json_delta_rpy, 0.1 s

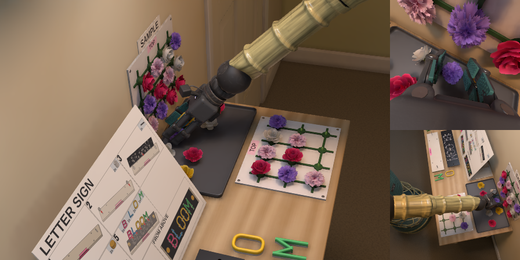R 939 27 41, 57 41 -72, 57 -82 -1, 50. Base. Camera 110 869 963, 52 -58 -62, -77 -64 -5

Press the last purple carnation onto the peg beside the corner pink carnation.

{"arm": {"grip": 0.30}}
